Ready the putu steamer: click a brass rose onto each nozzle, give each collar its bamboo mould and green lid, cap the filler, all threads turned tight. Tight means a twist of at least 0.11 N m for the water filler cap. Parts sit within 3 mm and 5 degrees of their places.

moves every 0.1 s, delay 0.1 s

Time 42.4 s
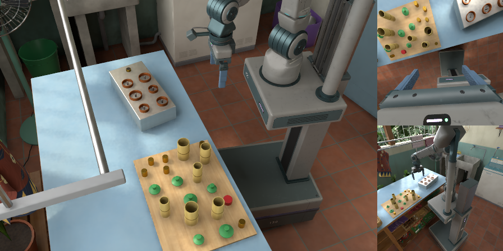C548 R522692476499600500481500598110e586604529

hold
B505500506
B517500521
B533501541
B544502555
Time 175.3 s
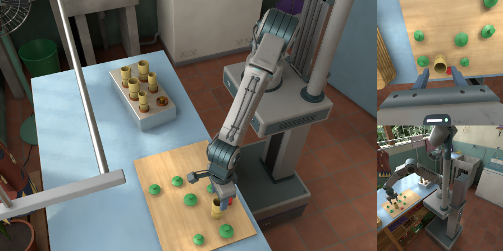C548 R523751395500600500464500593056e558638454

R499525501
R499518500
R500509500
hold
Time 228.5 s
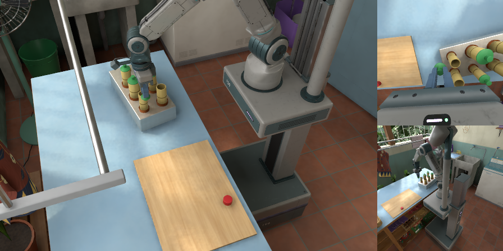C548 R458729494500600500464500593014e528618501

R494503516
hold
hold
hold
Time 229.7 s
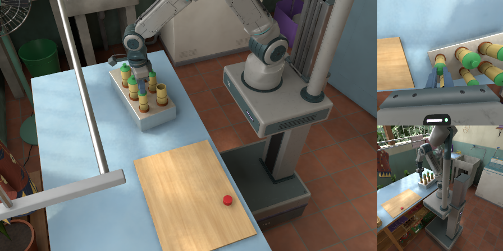C548 R455734502500600500464500593014e523620503

hold
hold
R500500500
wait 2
R500487500
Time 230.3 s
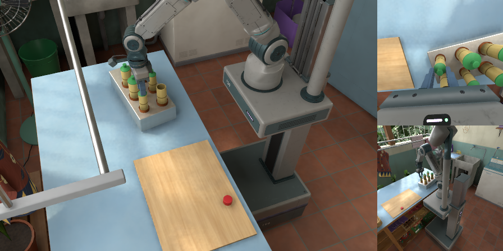C548 R455735502500600500464500593028e522621503

R502474503
R509467515
R517472530500500499500
R525483545501499497500
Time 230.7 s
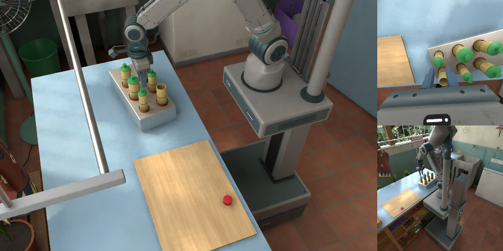C548 R457725506500600500464500593028e527617506

R530494553502498496500
R534502557502498495500
R534504558502499495500
R534504558502498494500
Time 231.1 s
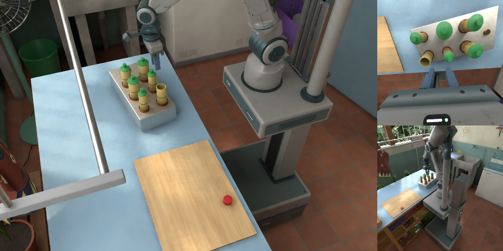C548 R469723528506600502462500593028e535612515

R534503558503498493500
R535504557503498492500e501499511
R534504558504497493500e498500510
R534504558504497493500e496501511
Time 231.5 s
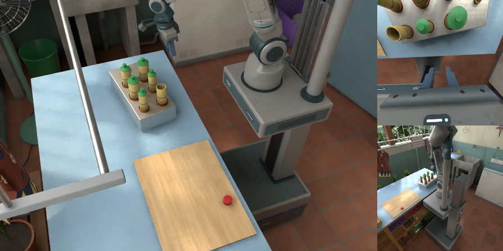C548 R483725551515599506460501592028e537611521

R534504558504497493500
R534504558504498493500
R534503558504498493500
R534503558503498493500
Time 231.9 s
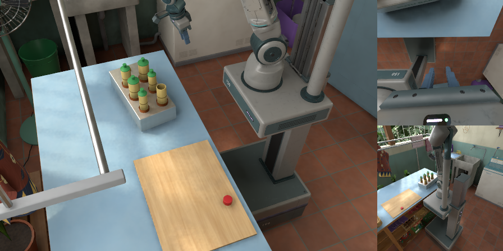C548 R497726575524596512456500590028e535611526

R533504558503498494500
R533504558503498495500
R533504557502498496500
R532504555502499498500
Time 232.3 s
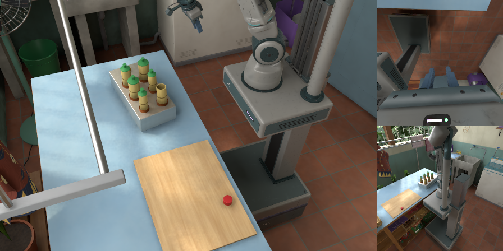C548 R511728599531594516454501589028e530614534

R529504552502499499500
R524503541501500499500
R516502529
R508501515
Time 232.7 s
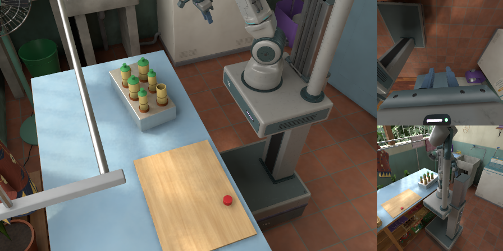C548 R522729618533593517453501588028e526617545

hold
hold
hold
hold
